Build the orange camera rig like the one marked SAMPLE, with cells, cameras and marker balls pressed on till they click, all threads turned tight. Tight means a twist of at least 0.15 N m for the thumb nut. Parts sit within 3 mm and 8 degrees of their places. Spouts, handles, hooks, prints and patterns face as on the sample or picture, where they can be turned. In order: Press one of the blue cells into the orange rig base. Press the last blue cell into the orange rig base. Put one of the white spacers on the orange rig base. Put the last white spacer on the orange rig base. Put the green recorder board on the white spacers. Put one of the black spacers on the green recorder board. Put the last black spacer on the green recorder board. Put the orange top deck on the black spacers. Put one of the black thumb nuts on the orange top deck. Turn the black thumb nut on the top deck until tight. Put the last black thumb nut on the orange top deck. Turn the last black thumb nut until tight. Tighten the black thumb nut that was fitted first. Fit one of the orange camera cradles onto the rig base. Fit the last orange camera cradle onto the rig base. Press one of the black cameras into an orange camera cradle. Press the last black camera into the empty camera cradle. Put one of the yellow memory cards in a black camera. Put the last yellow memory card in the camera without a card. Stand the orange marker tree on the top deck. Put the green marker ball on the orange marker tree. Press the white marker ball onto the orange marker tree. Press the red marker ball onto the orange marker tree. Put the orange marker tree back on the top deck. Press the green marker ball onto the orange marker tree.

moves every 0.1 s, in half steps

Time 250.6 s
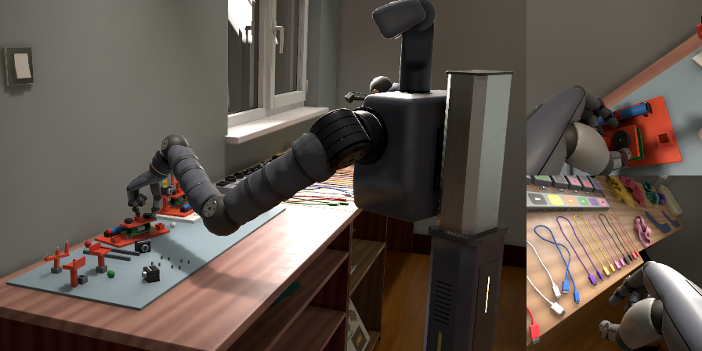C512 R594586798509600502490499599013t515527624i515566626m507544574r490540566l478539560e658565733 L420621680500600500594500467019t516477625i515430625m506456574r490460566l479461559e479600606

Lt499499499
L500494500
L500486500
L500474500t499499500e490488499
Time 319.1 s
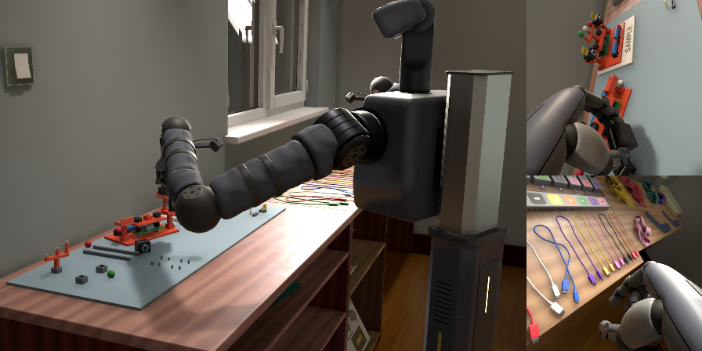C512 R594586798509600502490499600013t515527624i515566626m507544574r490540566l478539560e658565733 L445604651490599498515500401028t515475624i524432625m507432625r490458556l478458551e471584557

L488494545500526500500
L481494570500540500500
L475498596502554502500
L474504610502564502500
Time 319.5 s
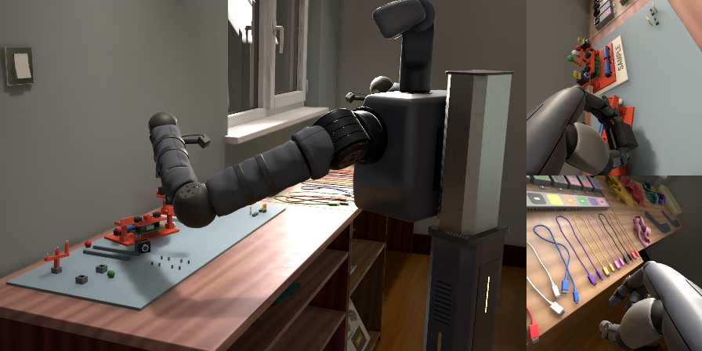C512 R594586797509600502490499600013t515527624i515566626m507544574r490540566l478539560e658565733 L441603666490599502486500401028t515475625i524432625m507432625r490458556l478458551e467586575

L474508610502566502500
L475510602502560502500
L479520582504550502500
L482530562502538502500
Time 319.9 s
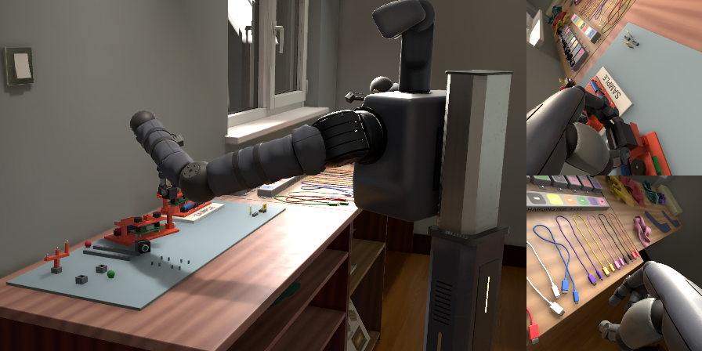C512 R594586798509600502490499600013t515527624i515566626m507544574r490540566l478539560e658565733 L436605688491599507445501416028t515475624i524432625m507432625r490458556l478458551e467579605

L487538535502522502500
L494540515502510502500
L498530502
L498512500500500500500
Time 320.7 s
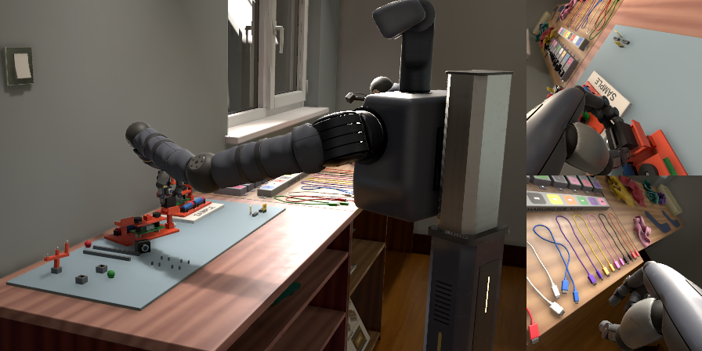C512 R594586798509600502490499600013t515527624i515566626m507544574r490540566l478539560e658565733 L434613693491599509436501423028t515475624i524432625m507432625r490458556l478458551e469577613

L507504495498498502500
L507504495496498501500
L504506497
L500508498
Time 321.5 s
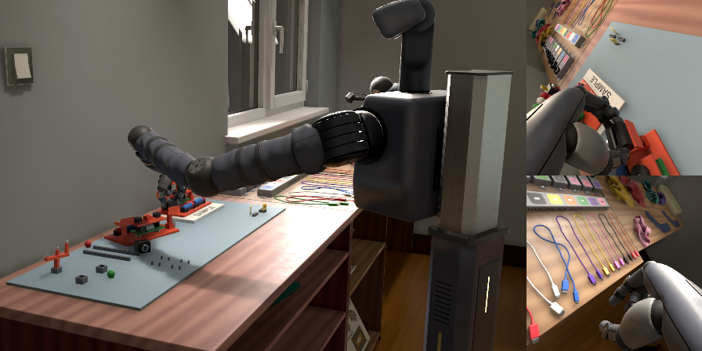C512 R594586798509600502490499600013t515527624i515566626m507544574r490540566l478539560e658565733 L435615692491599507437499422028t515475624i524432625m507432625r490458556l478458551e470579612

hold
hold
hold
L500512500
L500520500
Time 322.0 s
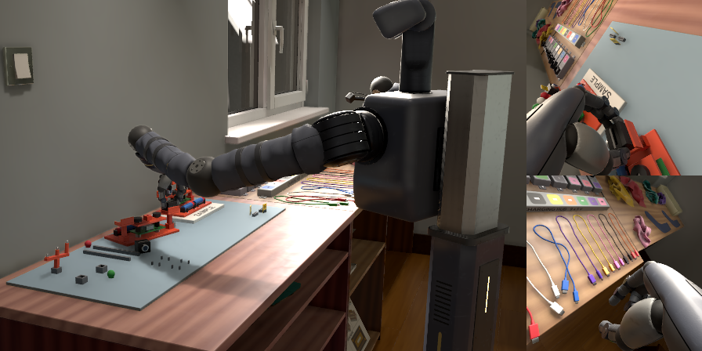C512 R594586798509600502490499600013t515527624i515566626m507544574r490540566l478539560e658565733 L435616692490599507437500422028t515475624i524432625m507432625r490458556l478458551e470579612

L500526500
L500532498
L500538498498500498500
L498544498
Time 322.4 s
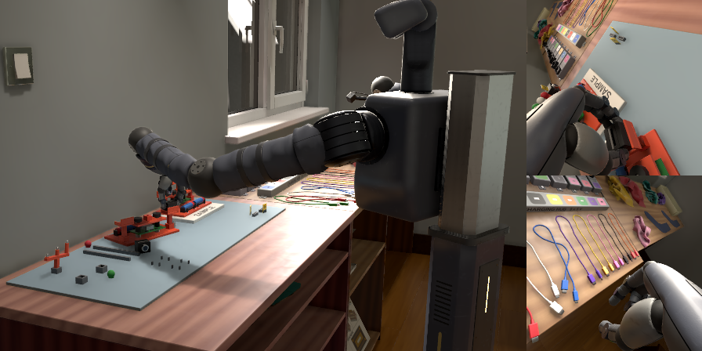C512 R595586797508600502490498600013t515527624i515566626m507544574r490540566l478539560e658564733 L435616692490599509437501422027t513475624i523433625m507432624r490458556l478458551e470580612

L498546500
hold
L498544498
hold
hold
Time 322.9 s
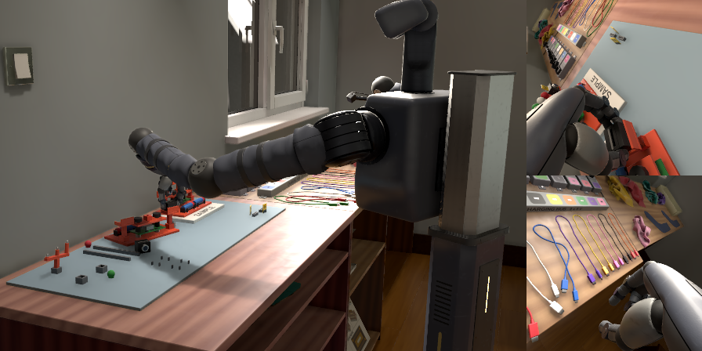C512 R595586797508600502490498600013t515527624i515566626m507544574r490540566l478539560e658565733 L435617692490599509438501422027t513476624i523434625m507433624r490458556l478458551e470580612

L500522498498500498500t504475492i499511497m499510497r500499500
L500504500500500500500t501491498i500504499m500503499
L500502500t500501500i500499500m500499500r500501500
Lt500502500i500498500m500498500r500501500
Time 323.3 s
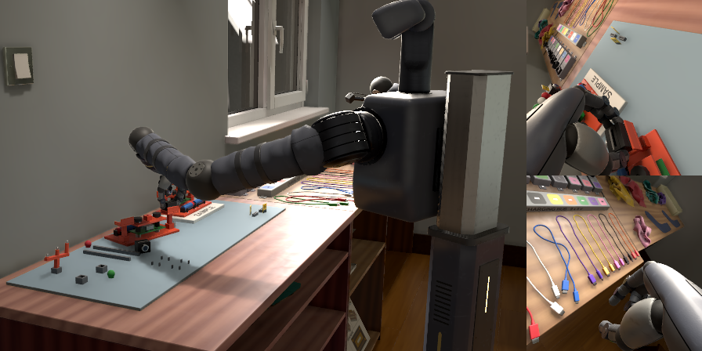C512 R594586798509600502490499600013t515527624i515566626m507544574r490540566l478539560e658565733 L435616692490599509438500422030t513477624i524433625m507432624r490458556l478458551e470581611

Lt500503500i500497500m500497500
L500502500t500503500i500496500m500496500
L500492500t502506500i500493500m500494500r500500503l500502504
L500476500t502504500m500496501r500501503l500501503
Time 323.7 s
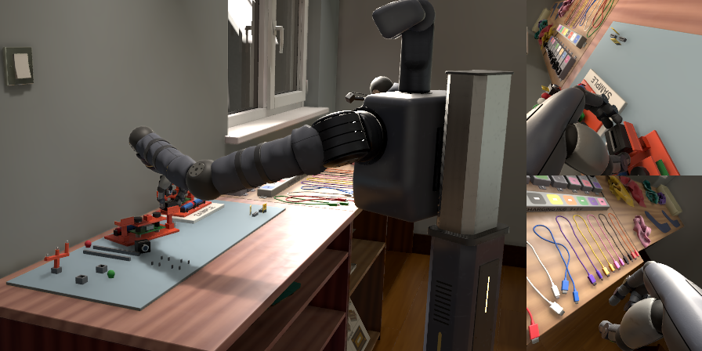C512 R594586798509600502490499600013t515527624i515566626m507544574r490540566l478539560e658565733 L436615692490599509437501422041t513482624i524427625m506426624r490459558l478460553e470581611

L498454498t502502500m500497501r500501507l501502506
L497442492500502500500l501501504
L493450475498506498500l500500503
L490472454496510498500r500500502l500500502
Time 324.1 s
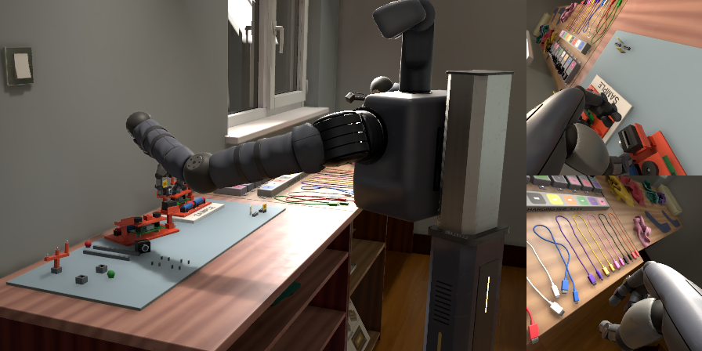C512 R594586798509600502490499600013t515527624i515566626m507544574r490540566l478539560e658565733 L435605689491599508435500424044t514483624i524425625m506424625r490460564l478460558e468577610

L482506425495516495500r500500502
L477534400495522493500r500500502
L472550387493524493500l501500501
L471554383493526493500i500499500r500500501
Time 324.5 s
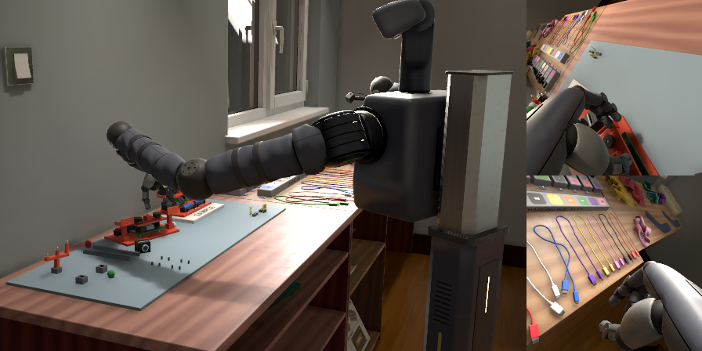C512 R594586798509600502490499600013t515527624i515566626m507544574r490540566l478539560e658565733 L430612667496600505424500435044t515483624i524425625m506424625r490460566l479461559e466578600

L474556388493526495500
L477556398493522495500
L482550421493518495500
L487540446494512497500
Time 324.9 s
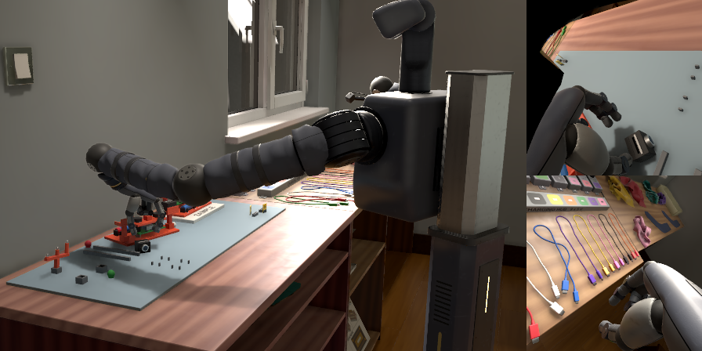C512 R594586797509600502490499600013t515527624i515566626m507544574r490540566l478539560e658565733 L426622649500600502416501446044t515483624i524424625m506424625r490460566l479461559e465580593

L493522473496506499500
hold
L500500500
hold
L500500500
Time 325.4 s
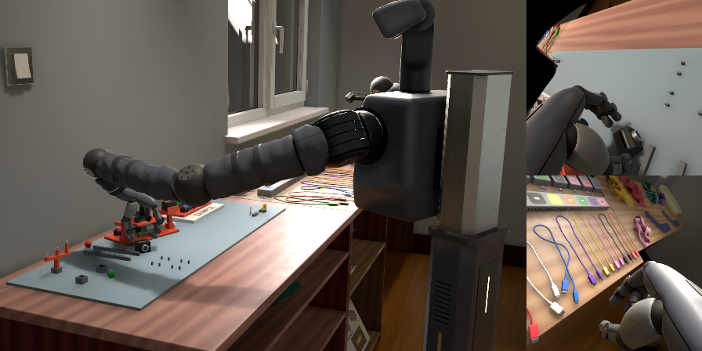C512 R594586798509600502490499600013t515527624i515566626m507544574r490540566l478539560e658565733 L425625646500600500414500449044t515483624i524424625m506424625r490460566l479461559e465580592

L500502500
L500506500
L500514500
L500518500
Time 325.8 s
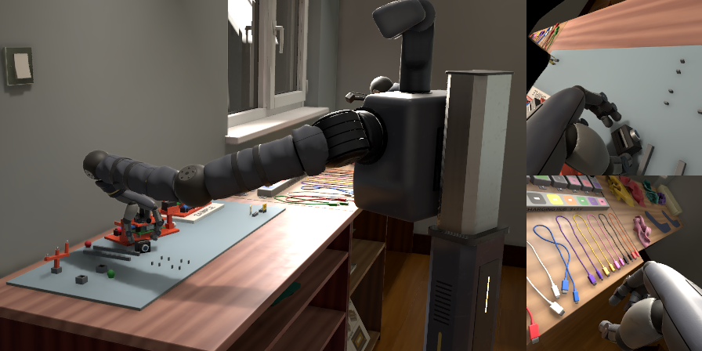C512 R594586798509600502490499600013t515527624i515566626m507544574r490540566l478539560e658565733 L425627646500600500414500449044t515483624i524424625m506424625r490460566l479461559e465580593

L500520500500498500500
L500518500
L500512500
hold
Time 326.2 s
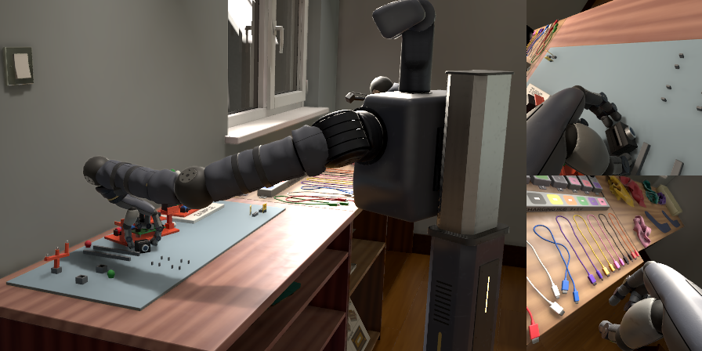C512 R594586798509600502490499600013t515527624i515566626m507544574r490540566l478539560e658565733 L425630646500600500415500448044t515483624i524424625m506424625r490460566l479461559e466581593

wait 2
Lt500495500i500504500m500505500
hold
Lt500495500i500504500m500505500
Lt500496500i500504500m500505500
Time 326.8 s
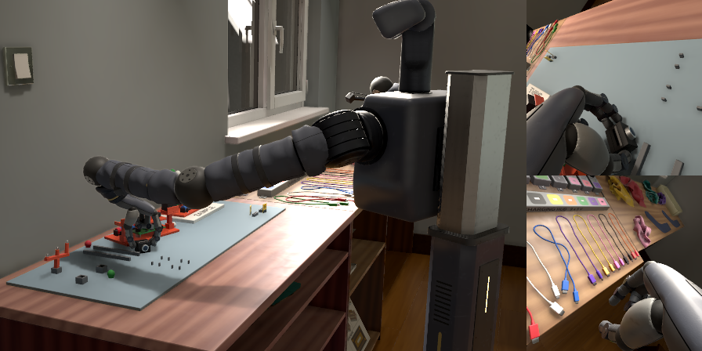C512 R594586798509600502490499600013t515527624i515566626m507544574r490540566l478539560e658565733 L425630646500600500415500448036t515479624i524428625m506429625r490460566l479461559e466581593

Lt500496500m500505500
Lt500496500i500504500m500505500
Lt500501500i500503501m500499500
Li500504501
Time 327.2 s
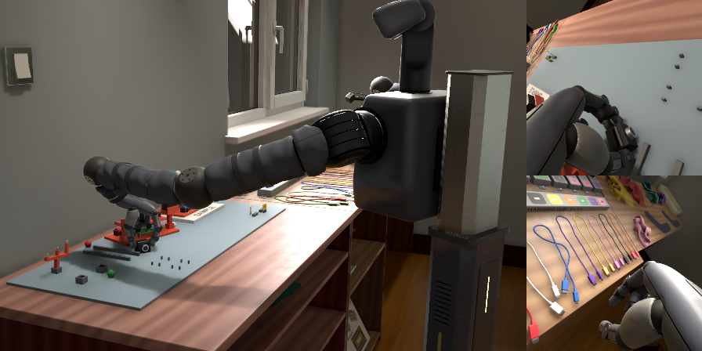C512 R594586798509600502490499600013t515527624i515566626m507544574r490540566l478539560e658565733 L425630646500600500415500448031t515478625i524431625m506432626r490460566l479461559e466581593

Lt501493499i500501500m500504499
Lt502480495i499506498m499511497r500500498l500500498
Lt503469491i498511496m499515495r500500497
Lt503468489i498514496m499516494l501500497
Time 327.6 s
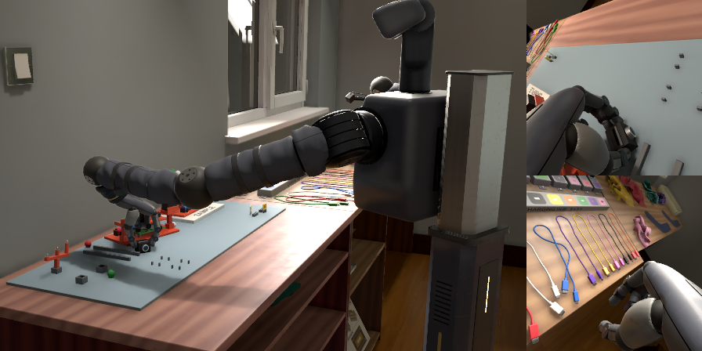C512 R594586798509600502490499600013t515527624i515566626m507544574r490540566l478539560e658565733 L425630646500600500415500448028t515476624i523432625m506433625r490460564l479461558e466581593

Li498515495r500500497
Lm500517493r500500497l501499498
Ll500500498
Lr500500497l500500498
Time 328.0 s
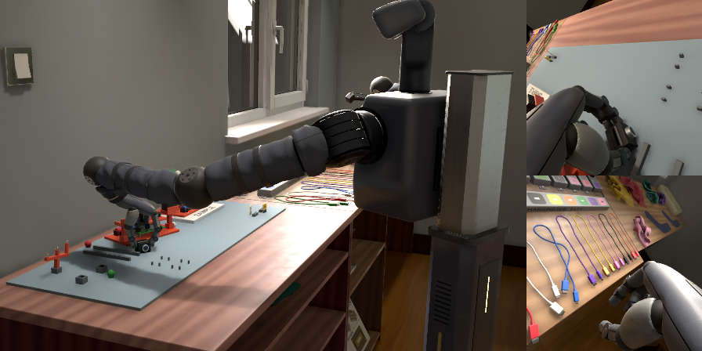C512 R594586798509600502490499600013t515527624i515566626m507544574r490540566l478539560e658565733 L425630646500600500415500448028t515475624i523432625m507433625r490460561l479460555e466581593

hold
L500494500t502469489i499514496r500499497l500499498
L500486500500498500500e497492490
L498476502500488500500
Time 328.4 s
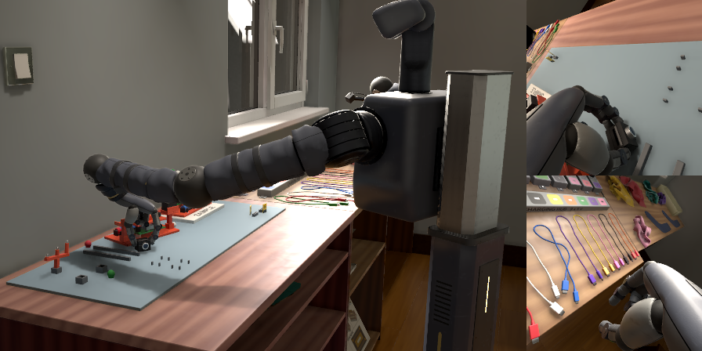C512 R594586798509600502490499600013t515527624i515566626m507544574r490540566l478539560e658565733 L425629646500600500415500447028t515475624i524433625m507433625r490459558l479460553e465581592

L496468503500472500500r500499498l500499498
L493464507500456500500
L491466509502442500500
L491470511502434500500r499499499
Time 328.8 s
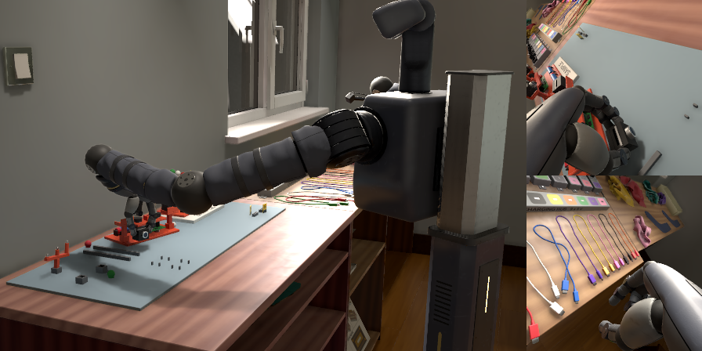C512 R594586798509600502490499600013t515527624i515566626m507544574r490540566l478539560e658565733 L423621648500600500439500421028t515475624i524433625m507433625r490458556l478459551e465582584

L489472511502428500500
L488472513500426500500
L488472513500426500500
L488472513502426500500
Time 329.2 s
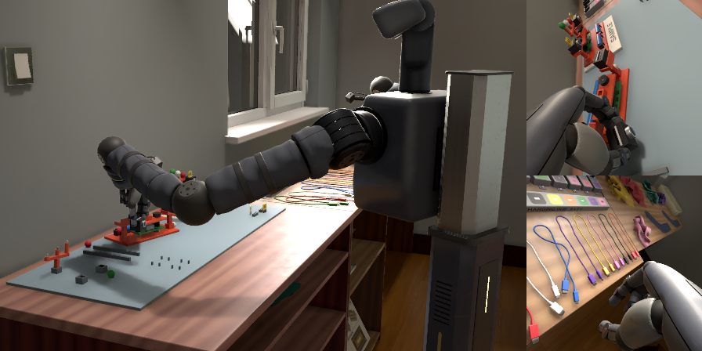C512 R594586798509600502490499600013t515527624i515566626m507544574r490540566l478539560e658565733 L420615650499600500488500401028t515475624i524433625m507433625r490458556l478459551e467585573

L488472513502426500500
L488472513502426500500
L488474513500426500500
L488478513500426500500
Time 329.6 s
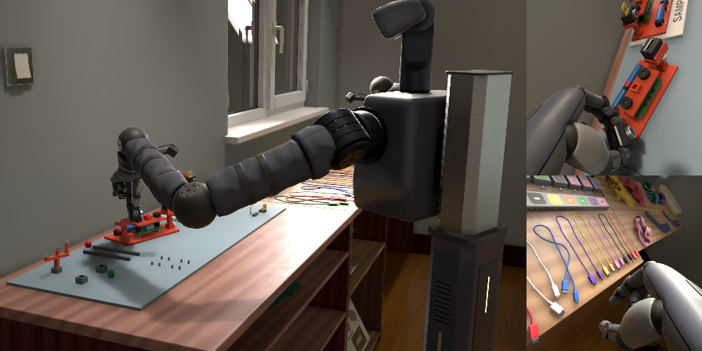C512 R594586798509600502490499600013t515527624i515566626m507544574r490540566l478539560e658565733 L418611652499600500535500406028t515475624i524433625m507433625r490458556l478459551e468584567

L488480515502426500500
L488486515500426500500
L488490513500426500500e494500533
L488494513500426500500
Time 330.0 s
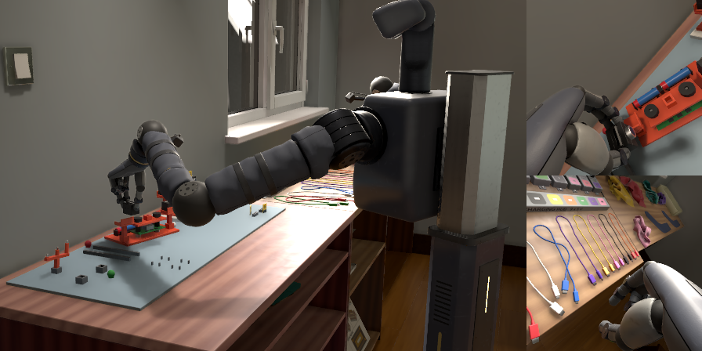C512 R594586798509600502490499600013t515527624i515566626m507544574r490540566l478539560e658565733 L415607655499600500582501443028t515475624i524433625m507433625r490458556l478459551e467585571

L488498513500426500500
L488500515500426500500
L488500513498426502500
L488500513498426500500
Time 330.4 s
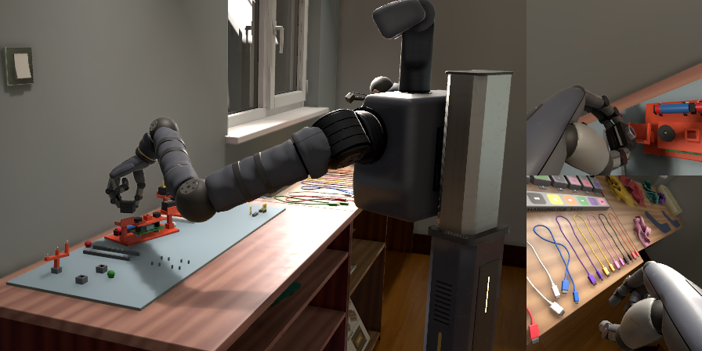C512 R594586798509600502490499600013t515527624i515566626m507544574r490540566l478539560e658565733 L412607658499600499600501494028t515475624i524433625m507433625r490458556l478459551e467586584

L488500513498426500500
L488500513498426500500
L488500515498426500500t504469489r500499500
L488504513500432500500
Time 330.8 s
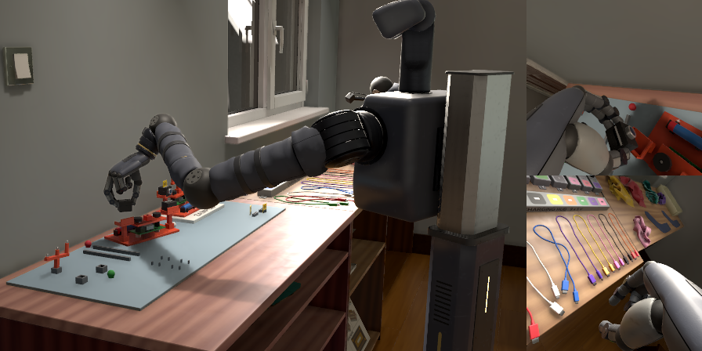C512 R594586798509600502490499600013t515527624i515566626m507544574r490540566l478539560e658565733 L410607661500600498588501547028t515475624i524433625m507433625r490457556l478459551e469584603

L491512511500442502500
L493520507498456502500
L496526503498472500500
L498524502500486500500
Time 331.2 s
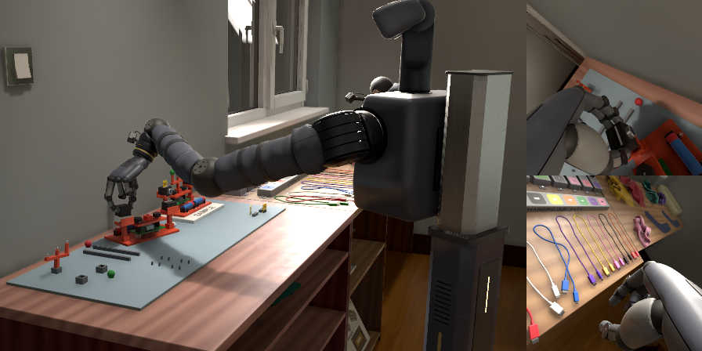C512 R594586798509600502490499600013t515527624i515566626m507544574r490540566l478539560e658565733 L408612662500600497572502570028t516475624i524432625m507433625r490457556l478459551e472580616

hold
hold
L500500498500500500500
hold
L502500498500498498500
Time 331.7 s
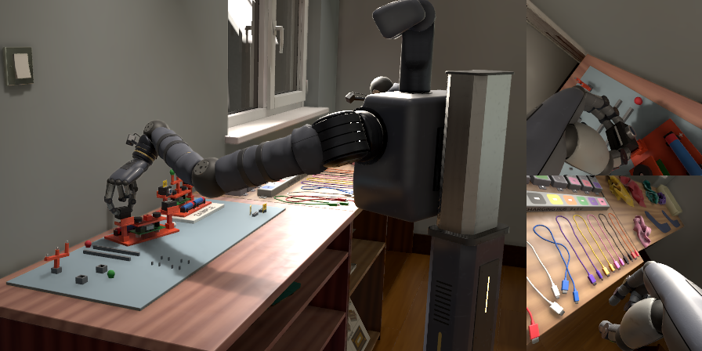C512 R594586798509600502490499600013t515527624i515566626m507544574r490540566l478539560e658565733 L408613662500600498571502571028t516475624i524432625m507433625r490457556l478459551e472581616

L505500495498496498500
L505504495498496498500
L502508496
L500510500
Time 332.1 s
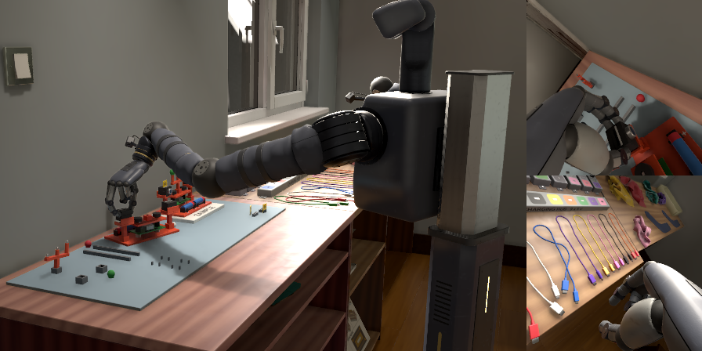C512 R594586798509600502490499600013t515527624i515566626m507544574r490540566l478539560e658565733 L409614661502600497569501572028t516475624i524432625m507433625r490457556l478459551e472581617

L500510500
L500508500
L500504500
hold
hold
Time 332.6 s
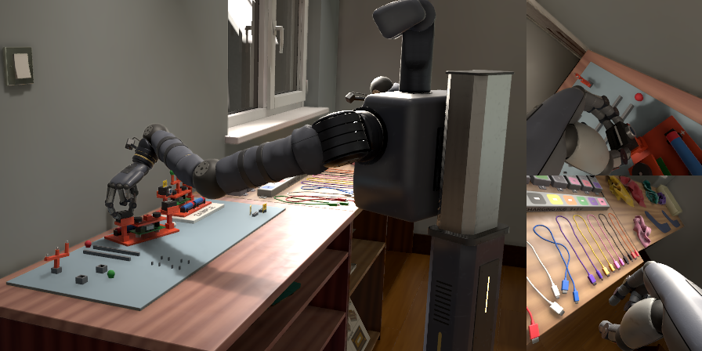C512 R594586798509600502490499600013t515527624i515566626m507544574r490540566l478539560e658565733 L409615661501600497569501572028t516475624i524432625m507433625r490457556l478459551e473581617

L500510500
L500518500
L502524498
L500532498
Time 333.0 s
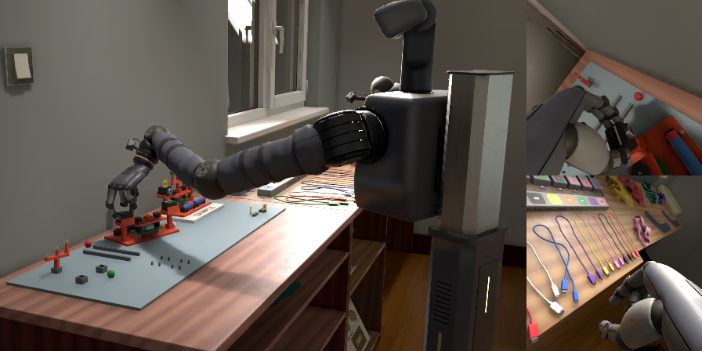C512 R595586797508600502490499600013t515527624i515566626m507544574r490540566l478539560e658564733 L409616661500600497569502572027t515475624i524432625m507433625r490457556l478459551e473582617

L498538500
L500542500
L500544500
hold
hold
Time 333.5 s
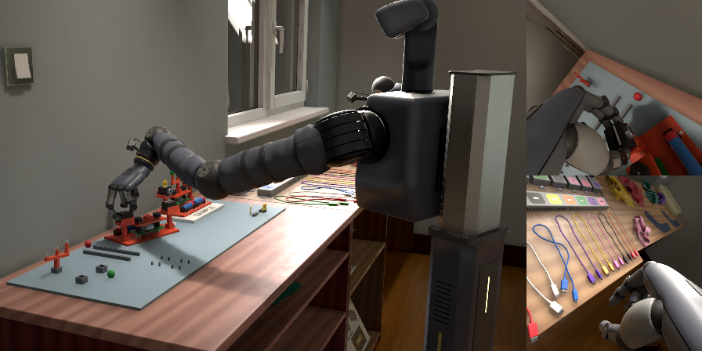C512 R595586797508600502490498600013t515527624i515566626m507544574r490540566l478539560e658565733 L409616661499600498569502572027t515475624i524433625m507433624r490457556l478459551e473582617

L500522498498500498500t502476492i499510497m499512496
L500504498500500500500t501492498i500504499m499504499e493502489
L498502500t500501500i500499500m500499500
L500502500t500502500i500498500m500498500
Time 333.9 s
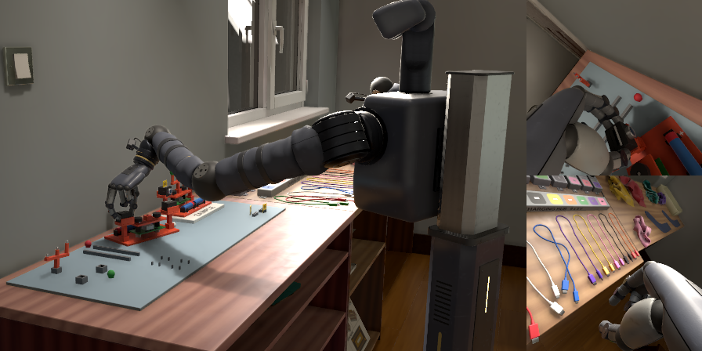C512 R594586798509600502490499600013t515527624i515566626m507544574r490540566l478539560e658565733 L409616662499600498569502572030t515477624i524432625m507432625r490457556l478459551e472582615

Lt500503500i500497500m501497500
L502502498t500503500i500496500m500496500
L500492500t500503500i500495500m500495500r500502503l500500503
L498478500i500497500m499497500r500503504l500501503
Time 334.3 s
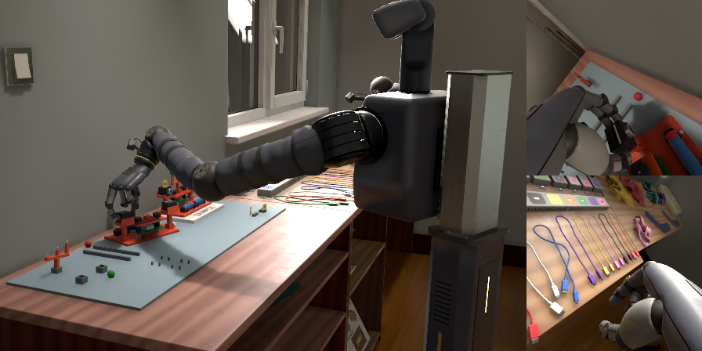C512 R594586798509600502490499600013t515527624i515566626m507544574r490540566l478539560e658565733 L409616662500600498569502572038t515480624i524427625m507428625r490457557l478459551e472582615

L500458500r500501505l501502506
L504446501500502500500r500501503l500501503
L511452509500504500500r500500502l500500503
L516466518500508500500r500500502l500500502e483464490
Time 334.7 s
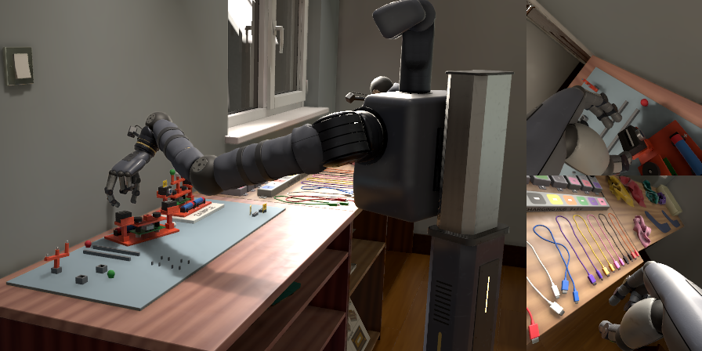C512 R594586798509600502490499600013t515527624i515566626m507544574r490540566l478539560e658565733 L410607662499600498570502572040t515481624i524426625m506426625r490459562l478460556e471579616

L520476519498508500500r500500502e477452479
L527482522498510500500r500500502e480456481
L553494545500520500500r500500502l501500501e491474493
L576502566500530502500r500500502e499490506
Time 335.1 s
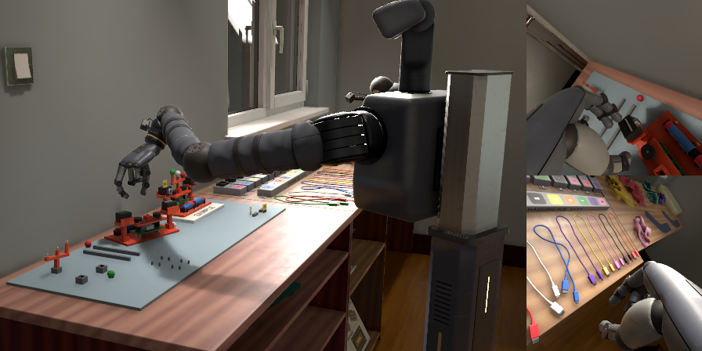C512 R594586797509600502490499600013t515527624i515566626m507544574r490540566l478539560e658564733 L417602669499600497577503564040t515481624i524426625m506426625r490460564l478460558e467571613

L590512580498536502500r500500502e510504519
L596516585498538502500l500501501e516510532
L598520585500538502500
L598520585500540502500
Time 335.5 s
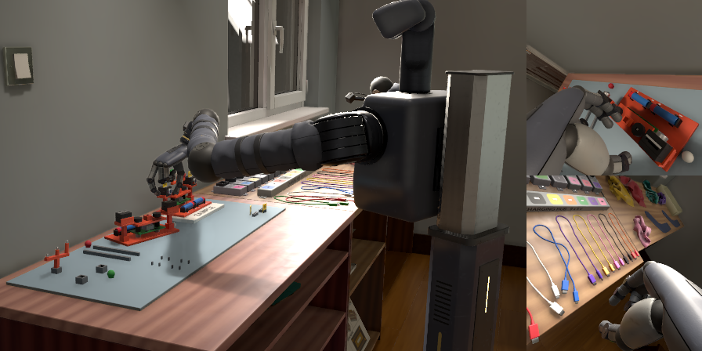C512 R594586798509600502490499600013t515527624i515566626m507544574r490540566l478539560e658565733 L437605686496600497591505541040t515481624i524426625m506426625r490460566l478461559e470572619

L596520585499540504500
L596518585499538504500
L596518585500538502500e536506551
L596518585500538502500e538502551
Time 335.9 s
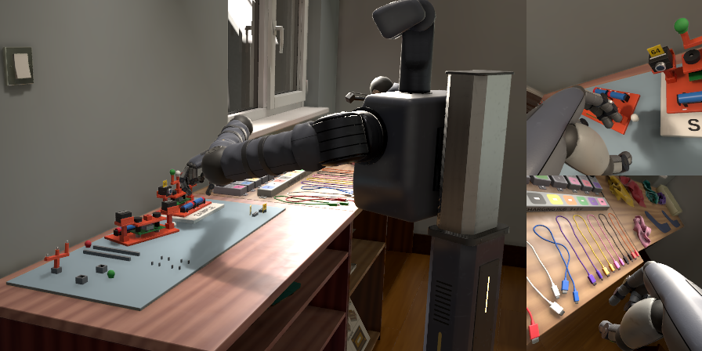C512 R594586798509600502490499600013t515527624i515566626m507544574r490540566l478539560e658564733 L457610704492600498599508513040t515481624i524426625m506426625r490460566l478461560e478575629

L596518585501538504500e542504552
L596520585501540504500e546506550
L596518585502540502500e548502551
L596518583502538502500e552502549
